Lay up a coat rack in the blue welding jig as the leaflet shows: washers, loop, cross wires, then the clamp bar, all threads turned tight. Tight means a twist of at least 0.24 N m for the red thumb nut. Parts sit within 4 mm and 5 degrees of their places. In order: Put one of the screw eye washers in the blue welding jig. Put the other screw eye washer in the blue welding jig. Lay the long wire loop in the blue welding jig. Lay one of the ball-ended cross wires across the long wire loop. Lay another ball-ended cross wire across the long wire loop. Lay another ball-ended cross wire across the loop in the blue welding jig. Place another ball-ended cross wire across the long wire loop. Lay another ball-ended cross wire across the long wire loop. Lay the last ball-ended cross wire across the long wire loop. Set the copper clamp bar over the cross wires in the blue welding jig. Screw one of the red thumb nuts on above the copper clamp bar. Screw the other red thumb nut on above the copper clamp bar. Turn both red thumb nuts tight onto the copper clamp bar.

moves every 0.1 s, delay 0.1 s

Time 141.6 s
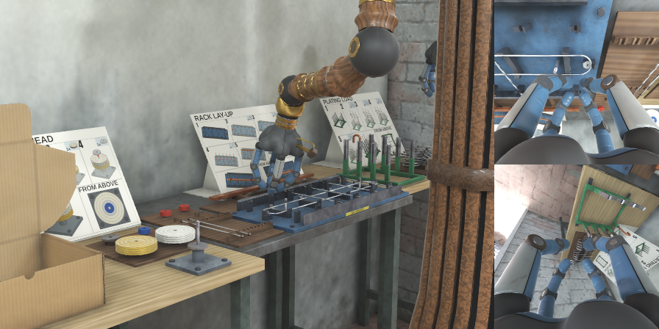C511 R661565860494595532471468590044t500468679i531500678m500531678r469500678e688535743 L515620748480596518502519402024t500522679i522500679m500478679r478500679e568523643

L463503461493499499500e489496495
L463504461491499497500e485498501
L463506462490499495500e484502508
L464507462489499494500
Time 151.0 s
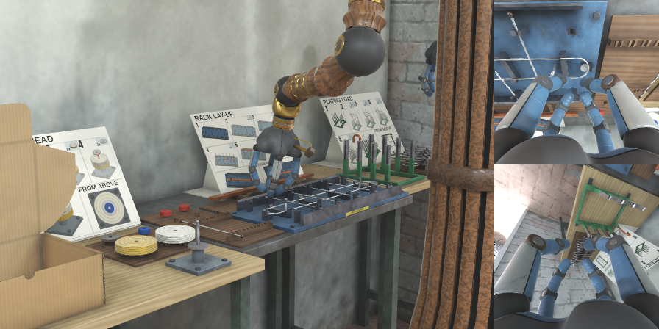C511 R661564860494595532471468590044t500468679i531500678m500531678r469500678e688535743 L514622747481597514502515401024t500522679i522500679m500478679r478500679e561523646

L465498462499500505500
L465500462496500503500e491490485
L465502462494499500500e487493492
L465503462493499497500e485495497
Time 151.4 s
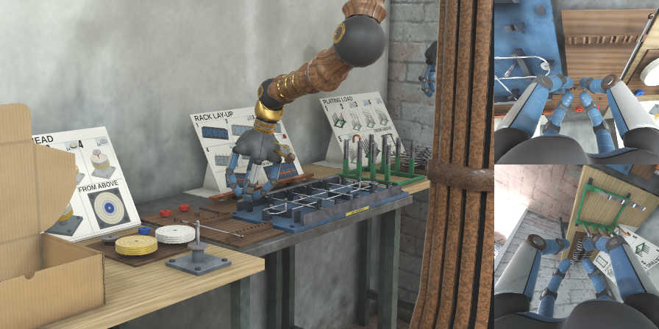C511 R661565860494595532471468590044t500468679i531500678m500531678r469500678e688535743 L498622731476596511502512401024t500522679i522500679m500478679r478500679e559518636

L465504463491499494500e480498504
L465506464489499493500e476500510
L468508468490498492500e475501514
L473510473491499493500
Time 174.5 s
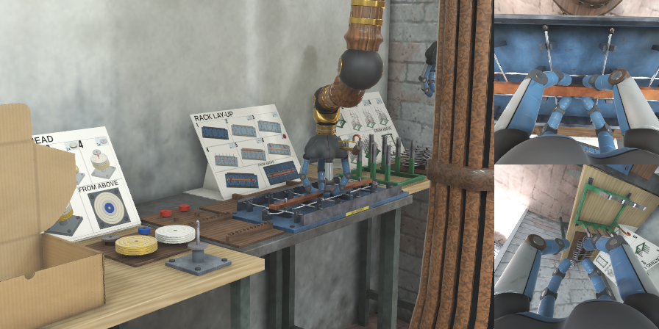C511 R661565860494595532471468590044t500468679i531500678m500531678r469500678e688535743 L559634792500600505506505400043t500531676i532502677m499467677r469498677e568535689

Lt500513504i505498502r492502502
Lt500514504m500499500r493501502
L501500497t500510504i502499501r495500502
L501495497t500500501i492500497m500508497r507499498
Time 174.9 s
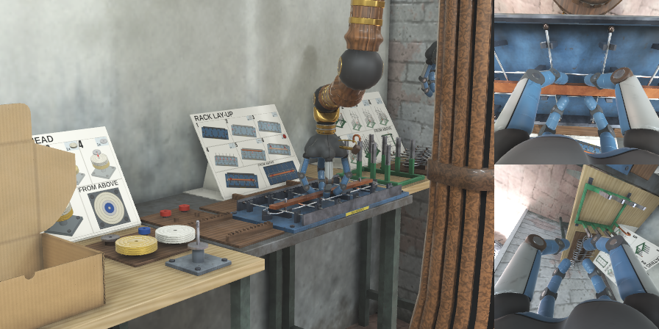C511 R661565860494595532471468590044t500468679i531500678m500531678r469500678e688535743 L559634793500600505506505400053t500536676i537499679m500463678r462501678e568535689

L499487497501499500500t500489496i481501492m500518492r520499492
L494474497502497500500t500478490i471501485m500528486r530499485
L487468495503495500500t500483492i478500488m500522489r523500488
L476475493505490501500t500510505i517500507m500484507r484500507e487497480
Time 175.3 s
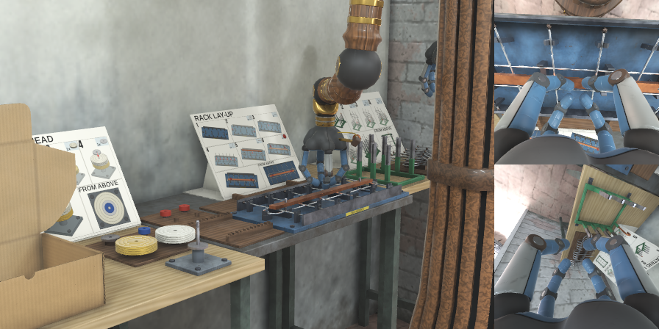C511 R661565860494595532471468590044t500468679i531500678m500531678r469500678e688535743 L558626792500600506509506401020t500523672i515500669m500484669r484500669e566535686

L467485490507485502500m500476512r476500512
L462491488508483503500
L461494488509483503500
L461495488509483502500
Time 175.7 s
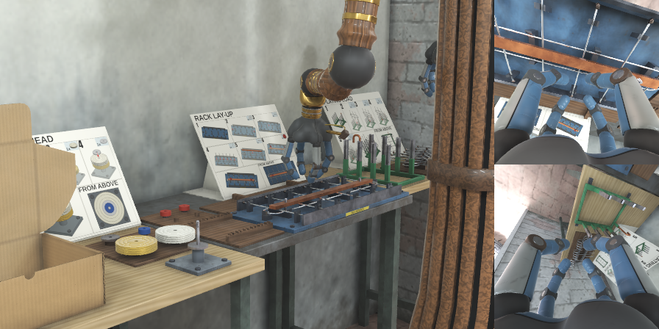C511 R661565860494595532471468590044t500468679i531500678m500531678r469500678e688535743 L543620788494599516531517406052t500536678i535500678m500465679r465500678e561533676

L461495488508483502500
L461496488507483502500
L461496489506483502500e500497490
L459496488505482501500e501498493
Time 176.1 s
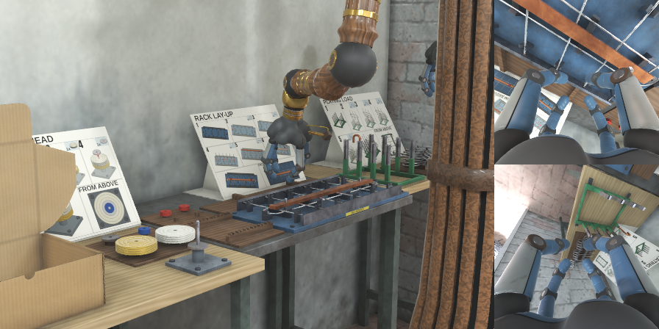C511 R661565860494595532471468590044t500468679i531500678m500531678r469500678e688535743 L525618784487596524553528420054t500537679i537500678m500463679r464500679e561531668

L458497487505482501500e504500498
L458499488504482500500e507502504
L458500488503482499500e507503511
L457500488502481499500e508505516
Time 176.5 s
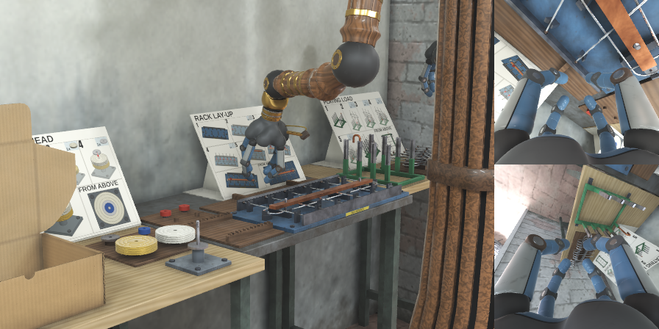C511 R661565860494595532471468590044t500468679i531500678m500531678r469500678e688535743 L506617779480595526573532439054t500537679i537500678m500463679r464500679e562531667

L458500489501481498500e508506523
L458501489501481498500
L458501488500482497500
L459502489499482496500
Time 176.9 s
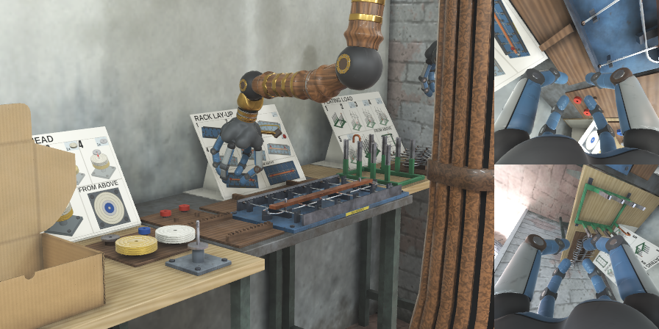C511 R661565860494595532471468590044t500468679i531500678m500531678r469500678e688535743 L487618775478595522588529463054t500537679i537500678m500463679r464500679e565533677

L460502490499483496500
L463503490499484496500
L467503491498485496500
L468504491498485496500
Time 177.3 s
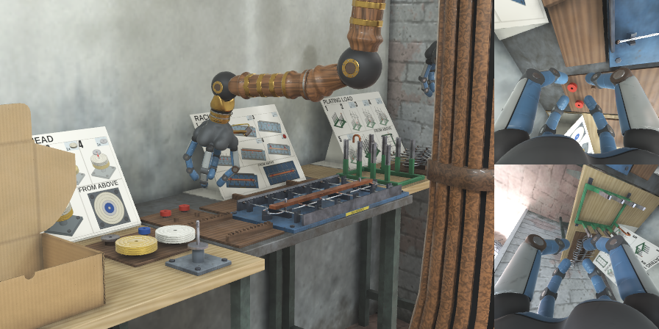C511 R661565860494595532471468590044t500468679i531500678m500531678r469500678e688535743 L469620770481597516597521486054t500537679i537500678m500463679r464500679e570535700

L468508491498486496500
L473511493498489497500
L485512496498493499500
L495510498
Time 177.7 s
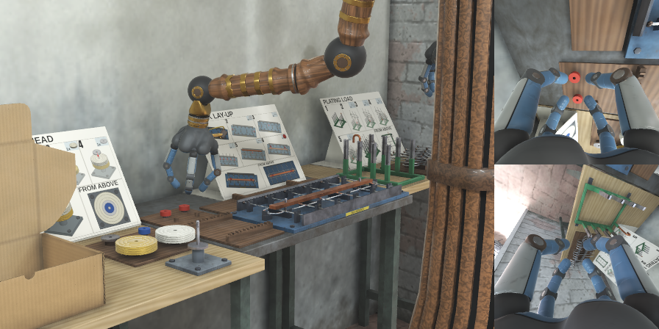C511 R661565860494595532471468590044t500468679i531500678m500531678r469500678e688535743 L457624768485598511599515504054t500537679i537500678m500463679r464500679e564530725

hold
hold
L501499500
hold
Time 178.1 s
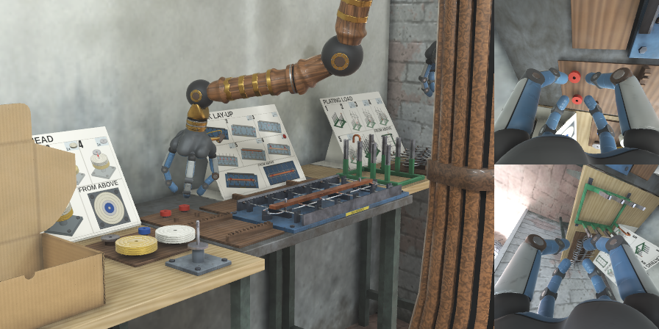C511 R661564860494595532471468590044t500468679i531500678m500531678r469500678e688535743 L456626767484598510599515505054t500537679i537500678m500463679r464500679e562529727

hold
hold
L500502500499500499500t500498500i499500500m500502500r502500500
L499506501498500497500t500496500i496500500m500505500r504500500
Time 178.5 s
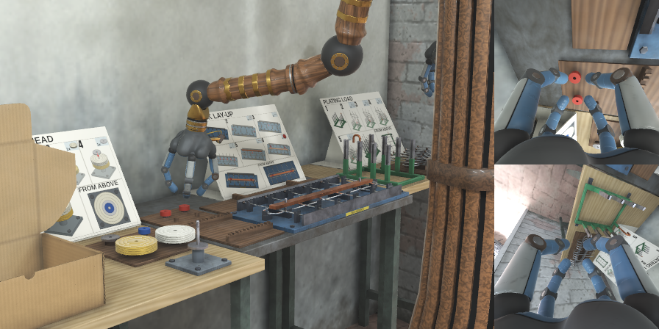C511 R661565860494595532471468590044t500468679i531500678m500531678r469500678e688535743 L456627767484598509599515505054t500537679i537500678m500463679r464500679e562529728

L496511504496500493500t500496500r505500500
L493515505495500491500t500497500i496500500
L493514505495500492500t500494498i491500497m500510496r509500497
L495513503496500494500t500499500i499500500m500501500r501500500
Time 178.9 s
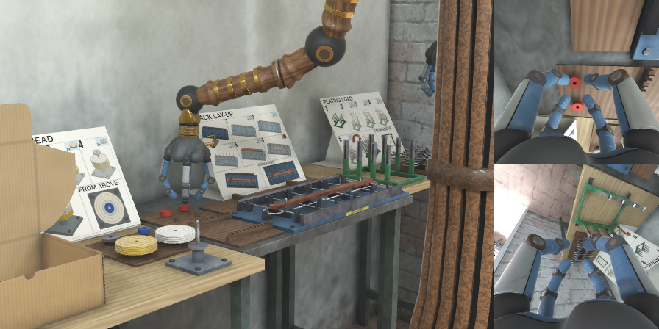C511 R661565860494595532471468590044t500468679i531500678m500531678r469500678e688535743 L454633769495600504600505504045t500532678i533500678m500468679r468500679e552523737

L497511501497499496500t500496498i494500497m500507497r507500497
L499509500t500502502i503500502m500496502r496500502
L502508499t500502501
L502507500
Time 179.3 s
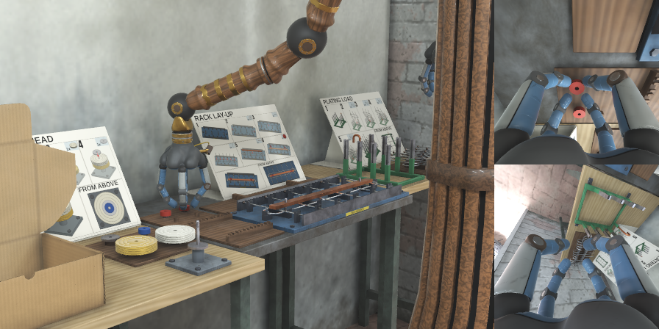C511 R661564860494595532471468590044t500468679i531500678m500531678r469500678e688535743 L453638770500600500600500505039t500530678i529500678m500472678r472500678e541517741

hold
L500500500
hold
L501499499
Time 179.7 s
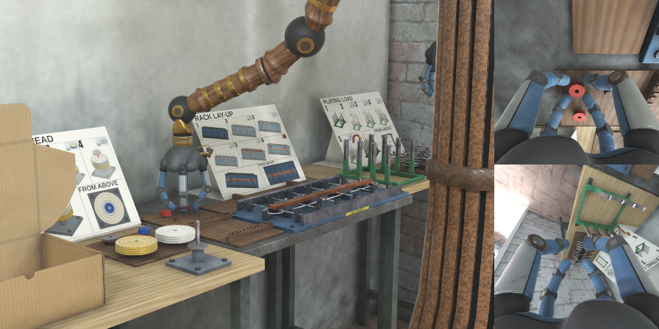C511 R661565860494595532471468590044t500468679i531500678m500531678r469500678e688535743 L453640770500600500600500505044t500532679i531500679m500469679r468500679e539517741

hold
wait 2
L502499499
hold
hold
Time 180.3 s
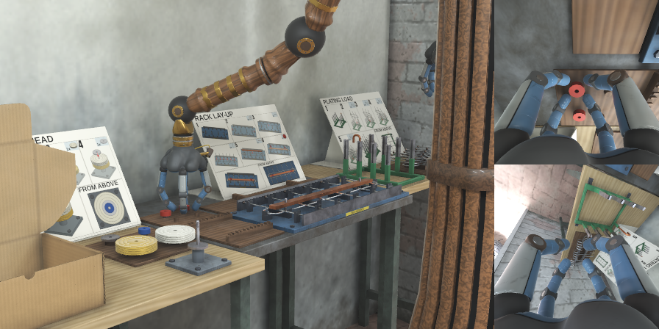C511 R661565860494595532471468590044t500468679i531500678m500531678r469500678e688535743 L453640770500600500600500505044t500532679i531500679m500469679r468500679e539517741

hold
Lt500495500i495500500m500505500r506500500
Lt500489500
Li494500500m500505500r506500500
Lt500495500i494500500m500506500r506500500
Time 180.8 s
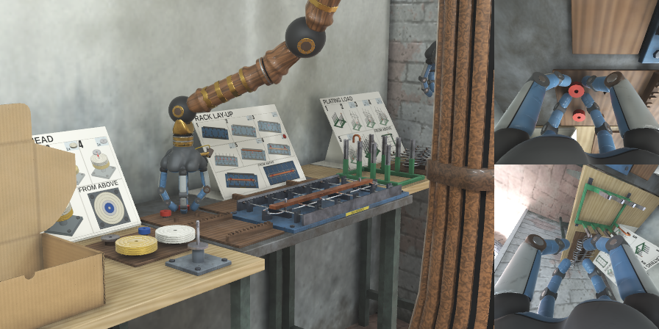C511 R661565860494595532471468590044t500468679i531500678m500531678r469500678e688535743 L453640770500600500600500505033t500525679i528500679m500472679r473500679e539517741

Lt500498500i494500500m500506500r505500500
Lt500495497i493500496m500508496r508500496
Lt500486492i481500488m500520488r519500488
Lt500481489i476500484m500525484r525500484
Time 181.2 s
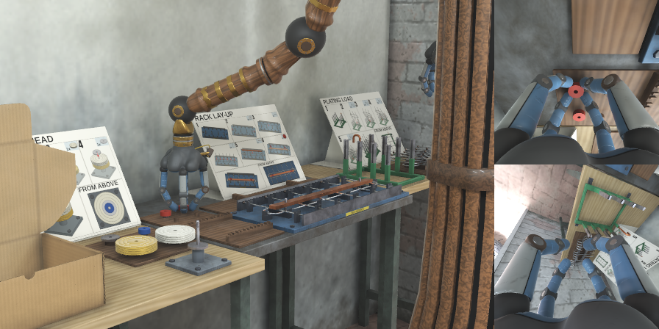C511 R661565860494595532471468590044t500468679i531500678m500531678r469500678e688535743 L453640770500600500600500505027t500522679i524500679m500475679r477500679e539517741

L501495499t500486493i482500490m501519489r518499490
L501490499m501519489
L502480500t500486492i481501490m502521488r520498489
L503469500e517503506
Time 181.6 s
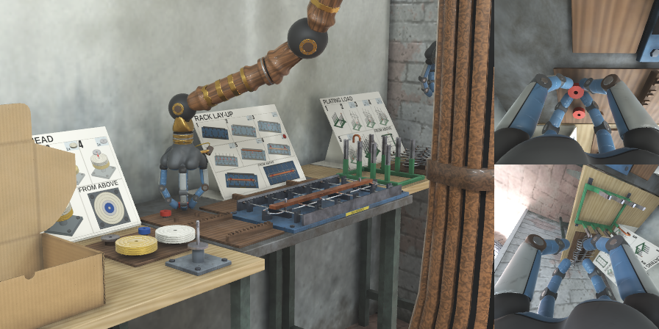C511 R661565860494595532471468590044t500468679i531500678m500531678r469500678e688535743 L453637770500600500600500505025t500521678i523500677m499476678r478501678e541518741

L509463502501499500500t500485492i480501489m502522488r521498488e525509499
L520463507502497501500t500483490i477501486m502525485r523498486e533516487
L532470512503495502500t500481489i474501484m502528483r526498484e539521474
L541481516504494503500t500480488i473501483m502529482r527498483e536523460
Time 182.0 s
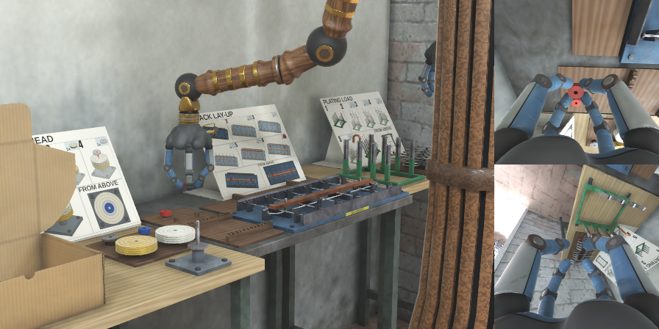C511 R661565860494595532471468590044t500468679i531500678m500531678r469500678e688535743 L459622772498600502600502508025t500520678i523500677m499476678r478501678e553523738

L547490518505493503500m502530481e530522448
L551494520506493502500e523518445
L552495520507493501500
L552496520506492501500
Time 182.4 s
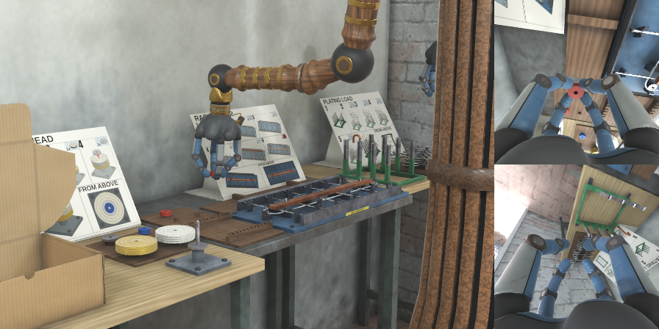C511 R661565860494595532471468590044t500468679i531500678m500531678r469500678e688535743 L479617781492599509598507518024t500520678i522500677m500476678r478501678e567532716

L551496521506492500500
L552496522505492499500
L552497521504493499500
L551498521504493498500
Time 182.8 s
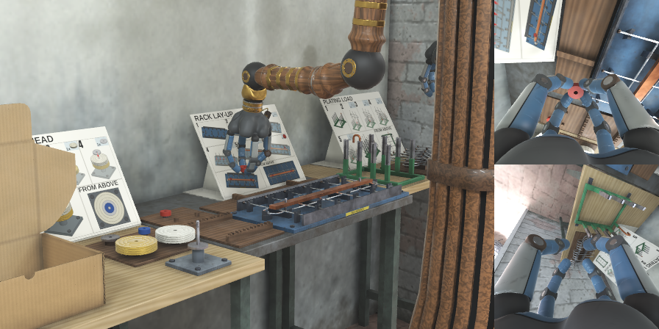C511 R661565860494595532471468590044t500468679i531500678m500531678r469500678e688535743 L502615790489598514595506531024t500520678i522500677m500476678r478501678e571535698

L550498520504492497500
L550499520503492497500
L551500521502493496500
L551501521502493496500t500480487i473502483
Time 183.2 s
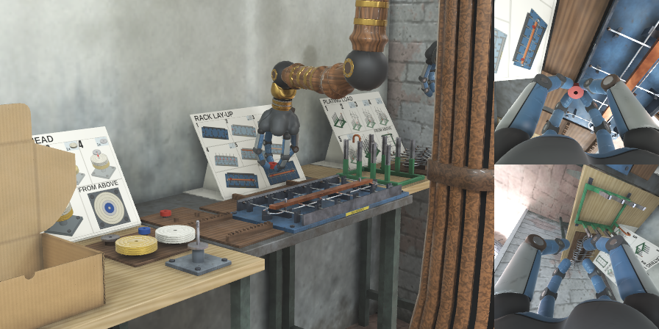C511 R661565860494595532471468590044t500468679i531500678m500531678r469500678e688535743 L524614799490598517591502542024t500520678i522500677m500476678r478501678e572535692

L550501522501493496500
L550501521500493496500t500479487r528497482
L550502521499493496500i471503482m502532479r529497481
L550503521498492496500t500478486i470503481m502533478r530497480
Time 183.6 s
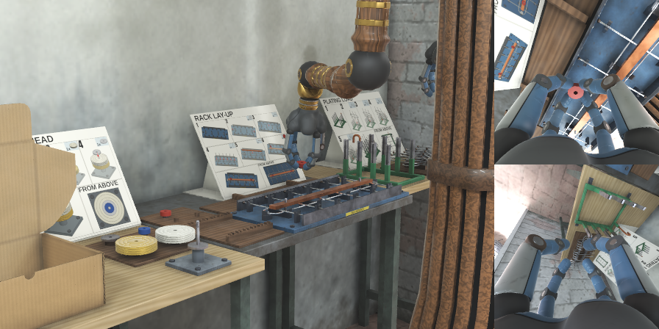C511 R661565860494595532471468590044t500468679i531500678m500531678r469500678e688535743 L546615808493598517585497552024t500520677i522500677m500476678r478500677e574535694

L549504521496492496500
L550504522495493497500
L550505522495493497500
L549505521495492497500
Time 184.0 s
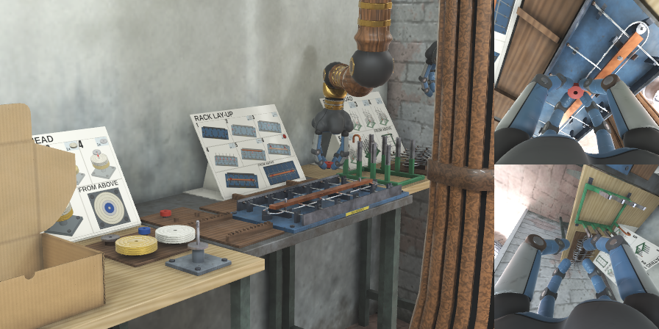C511 R661565860494595532471468590044t500468679i531500678m500531678r469500678e688535743 L568618818496599510578497562024t500520677i522500677m500476678r479500677e578535705

L547506520495492497500e518492537
L544506519495493497500
L536507514496495498500
L519509508498497499500
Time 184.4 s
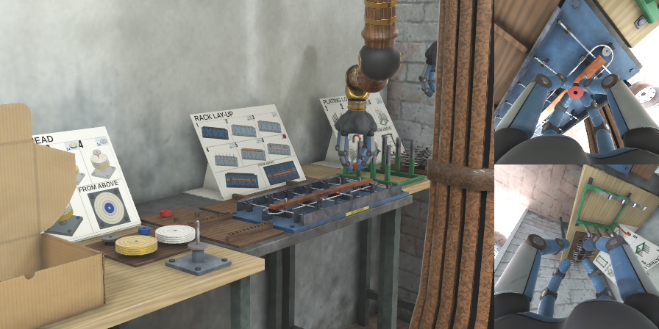C511 R661565860494595532471468590044t500468679i531500678m500531678r469500678e688535743 L588621826499600502571500571024t500520677i522500677m500476678r479500677e585531721

L508509502
L502504499500500499500
Li470502481m501534478r530498481
L499499499
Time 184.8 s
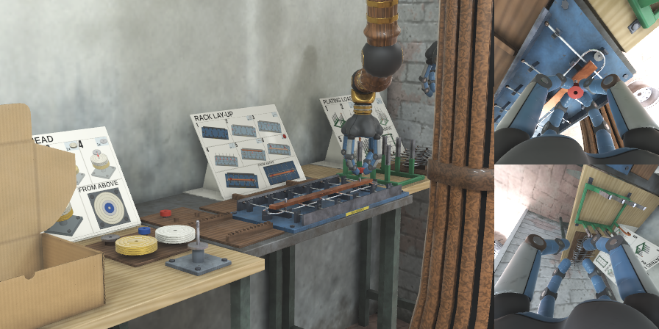C511 R661565860494595532471468590044t500468679i531500678m500531678r469500678e688535743 L592624827500600500570501572024t500520677i522500677m500476678r479500677e588530726

hold
L500501499
L500506498
L499510497501500499500
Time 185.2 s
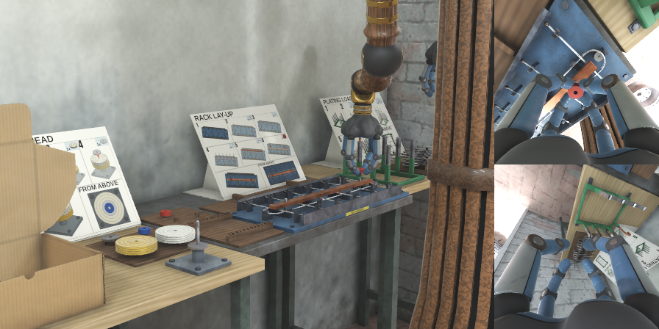C511 R661565860494595532471468590044t500468679i531500678m500531678r469500678e688535743 L592625828500600500570500572024t500520677i522500677m500476678r479500677e588530726

L499510497
L499509498
L499508499
L499509499500509500500t500477486m501535476r531497480
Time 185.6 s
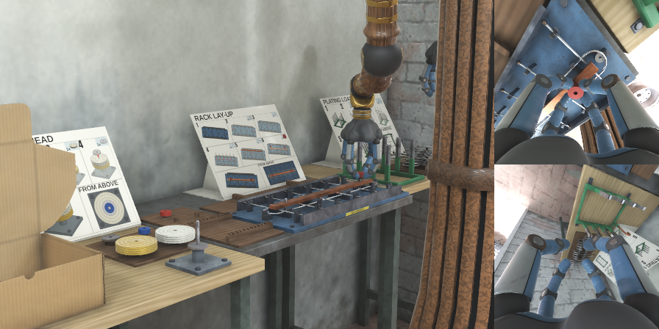C511 R661565860494595532471468590044t500468679i531500678m500531678r469500678e688535743 L592628827501600501570499572024t500520677i522500677m500476678r478500677e587530726

L499504498500528501500i469502480
L499503497500542501500t500476485m501536476
L499503498500547500500m501535476
L499503498500548500500
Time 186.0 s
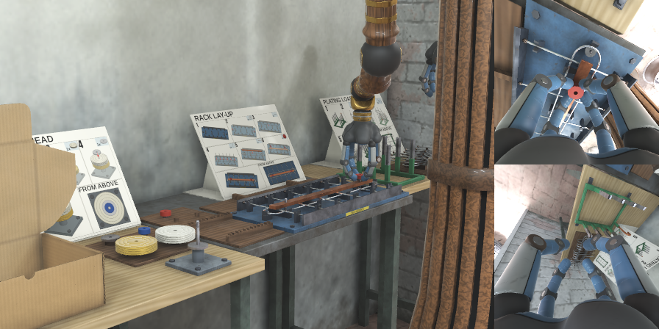C511 R661565860494595532471468590044t500468679i531500678m500531678r469500678e688535743 L592629827500600500594500534024t500520677i522500677m500476677r478500677e587530727

L499503498500549500500
L499503498500548500500
L499503499500548500500
L499503499501548500500
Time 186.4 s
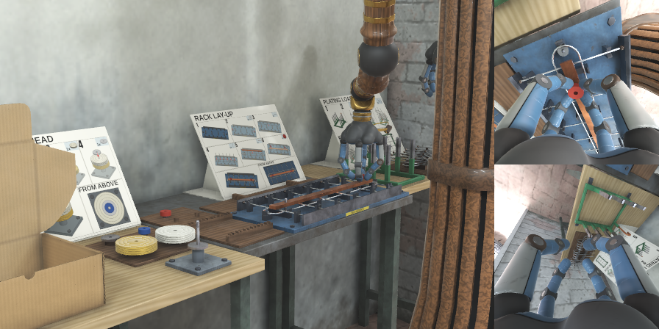C511 R661565860494595532471468590044t500468679i531500678m500531678r469500678e688535743 L592629827500600500593500463024t500520677i522500677m499476677r478500677e585530727

L500503499501548500500
L500503499500548500500
L500503499500548500500i470504481m503535476
L500503499500548500500
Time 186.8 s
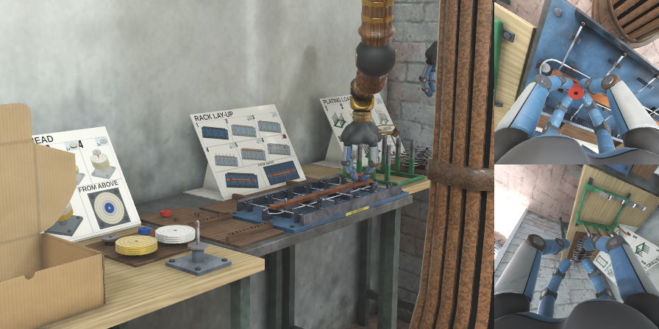C511 R661565860494595532471468590044t500468679i531500678m500531678r469500678e688535743 L592630827500600500545500411024t500520677i522499677m499477677r478501677e584530727

L500503500500548500500
L501503500501548500500
L501503499501548500500
L501503499500548500500
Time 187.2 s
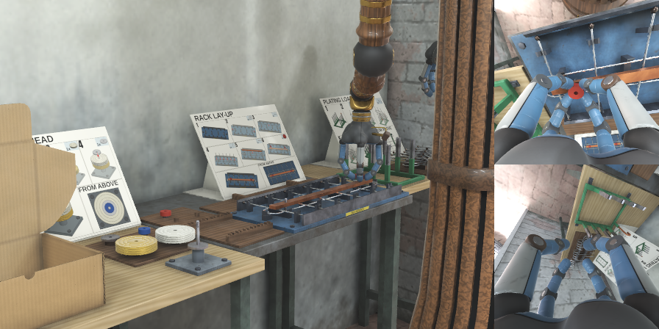C511 R661565860494595532471468590044t500468679i531500678m500531678r469500678e688535743 L591630827500600501475501403024t500520677i522500677m499477677r478501677e582530727

L502503499500548500500
L502503499500548500500
L502503499500548500500
L502503499500549500500
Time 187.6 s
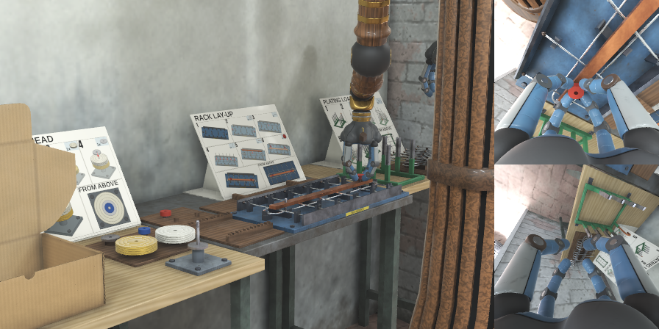C511 R661565860494595532471468590044t500468679i531500678m500531678r469500678e688535743 L591630827500600500417500444024t500520677i522500677m499477677r478501677e581530728

L502503498501549499500
L502503498500548499500t499476484i470504481m503534477r530495480e501500500
L502503498500548500500
L502503498500548500500
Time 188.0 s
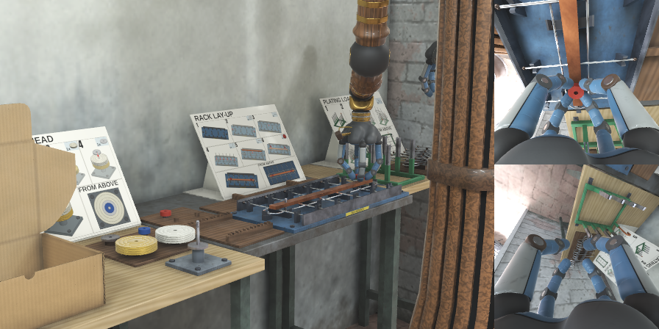C511 R661565860494595532471468590044t500468679i531500678m500531678r469500678e688535743 L591630828500600500401500513024t500520677i522501677m500477677r478501677e580530728

L502503497500548500500t499475484i469503480m503535476r531496480
L502503497500548500500t499474483i468503479m502536475r532496479
L502503497500548500500
L502503497500547500500
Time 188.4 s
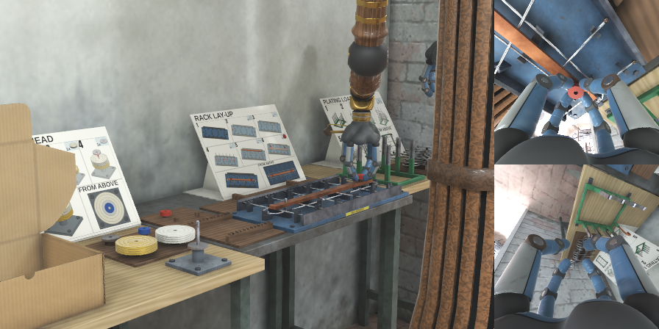C511 R661565860494595532471468590044t500468679i531500678m500531678r469500678e688535743 L592630828500600501434499575024t500520677i522501677m500477677r479500677e579530728

L501503497500532499500
L501502497500513499500
hold
hold
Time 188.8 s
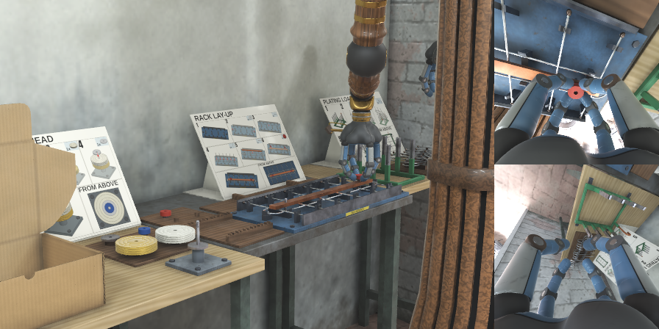C511 R661565860494595532471468590044t500468679i531500678m500531678r469500678e688535743 L592630828500600501466499594024t500520677i522501677m500477677r479500677e578530728

L500499499
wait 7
Lt500479487i474502484m501530481r526497484
L500500498t500492496i489501495m501512494r511499495
L501502497t500501500i501500500m500500501r499500500
Lt500501500m500499500
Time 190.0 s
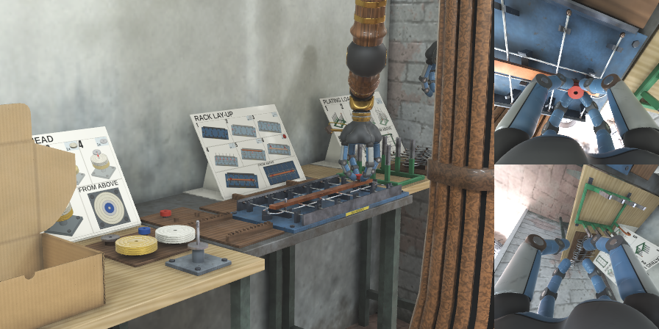C511 R661565860494595532471468590044t500468679i531500678m500531678r469500678e688535743 L592630828500600501466500594024t500520677i523500677m500476677r478500677e578530728

Lt500501500i501500500m500499500r498499500
L500502497t500501499i501500499m500498499
Lt500505500i504500500m500495500r495499500
Lt500511500i509499500m500491500r491500500
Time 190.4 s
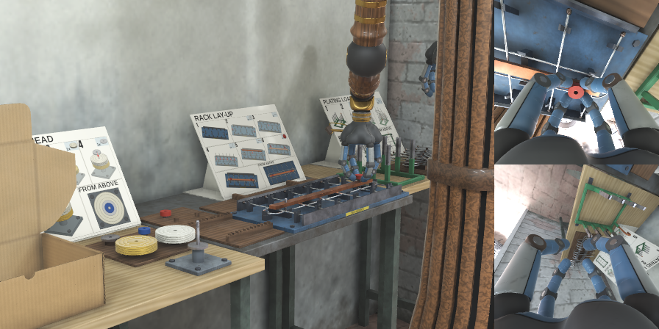C511 R661565860494595532471468590044t500468679i531500678m500531678r469500678e688535743 L592630828500600501466499594029t500523678i525501678m500474678r476500678e578530728

L500500498t500512501i510499501m500493501r492500501
Lt500506501i506499501r494500501
Li502500501
hold
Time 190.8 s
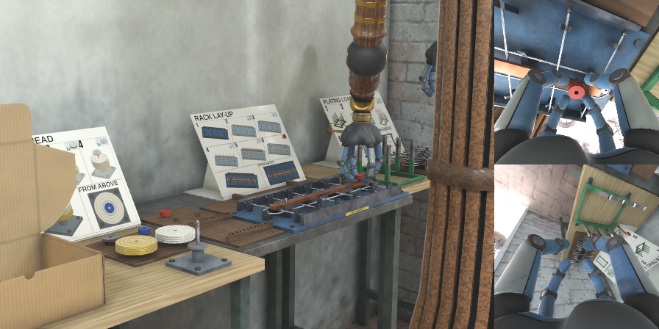C511 R661565860494595532471468590044t500468679i531500678m500531678r469500678e688535743 L592630827501600501466500594048t500535678i534500678m500467678r468500678e578530728

Li500500501
hold
L500499499
Li501500501
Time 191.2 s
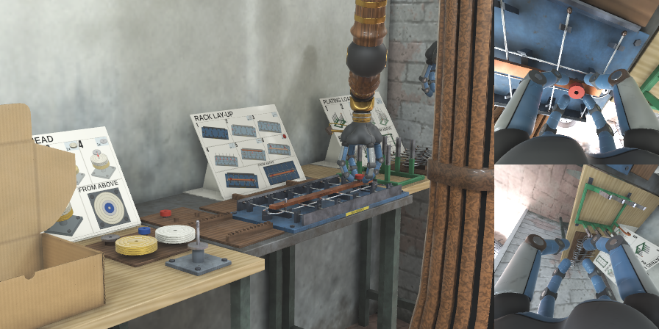C511 R661565860494595532471468590044t500468679i531500678m500531678r469500678e688535743 L592630827500600500466500594047t500534679i533500678m500467678r467500678e578530728

hold
L499499498i501500501
hold
hold
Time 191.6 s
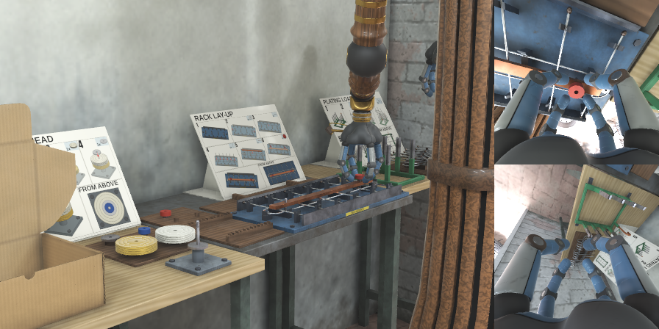C511 R661565860494595532471468590044t500468679i531500678m500531678r469500678e688535743 L592630827500600500466500594048t500534679i534500679m500467678r467500678e578530728

hold
Li501500500
L500499499
L500494499
L499488499500499500500
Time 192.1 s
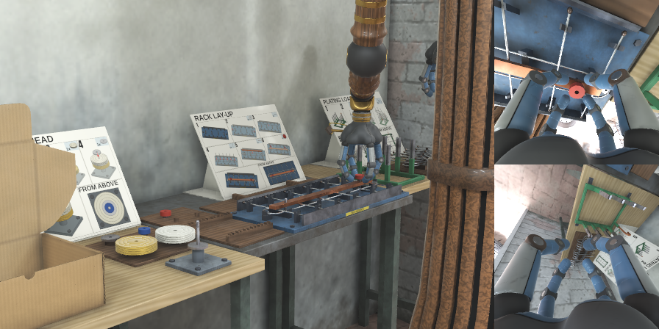C511 R661565860494595532471468590044t500468679i531500678m500531678r469500678e688535743 L592630827500600500466500594047t500534679i534500679m500467678r467500678e578530727

L493483495501494500500
L485481490503488499500i499500500
L475486485505480498500
L467492481506472497500
